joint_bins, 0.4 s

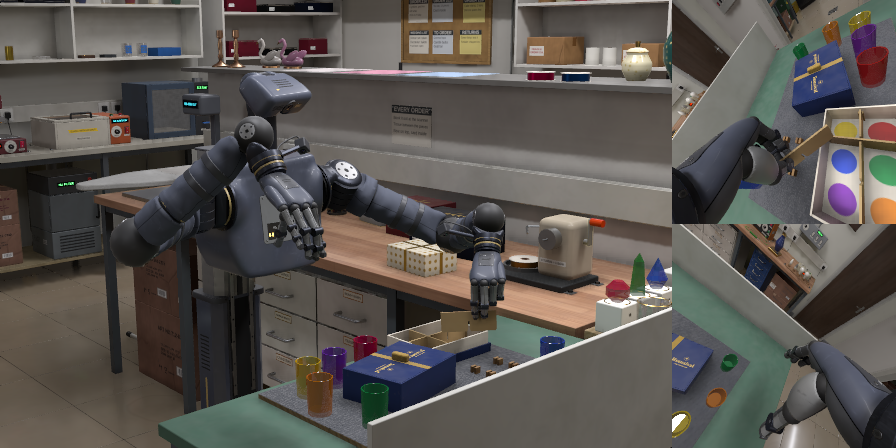R joints 85 54 -45 102 69 -103 36, 548 -307 356, 0 0 -100, 100 0 0, 96, tips 15 -12 123, 21 106 124, 4 106 125, -13 107 122, -28 104 102. L joints 51 46 -41 99 75 -75 -15, 563 195 122, 1 -1 -100, -61 79 -1, 0, tips 17 -42 123, 22 -55 124, 3 -53 122, -10 -40 66, -22 -39 60. Torso joints 691. Base. Camera 1796 -1343 737, -73 66 -21, 67 74 -1

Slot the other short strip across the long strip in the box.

128 128 128 128 128 128 128 255 128 128 128 128 128 128 128 128 128 128 128 128 128 128 128 126 132 131 126 163 114 71 0 128 128 128 128 128 128 128 128 128 128 128 128 128 128 128 128 128 128 128
